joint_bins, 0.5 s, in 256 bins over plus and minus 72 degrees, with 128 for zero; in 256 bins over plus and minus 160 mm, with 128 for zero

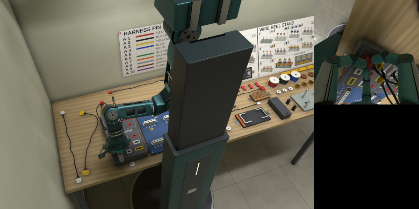R joints -87 -3 102 34 -97 94, 47 280 833, 11 0 -99, 99 -4 11, 17, tips 0 -9 130, 18 10 136, -18 11 136. Torso joints 775. Base. Camera -630 386 1924, 61 -26 -75, -38 -93 2

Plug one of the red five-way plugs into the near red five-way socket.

109 129 130 103 130 144 4 128 128 128 128 128 128 128 128 128 128 128 128 128
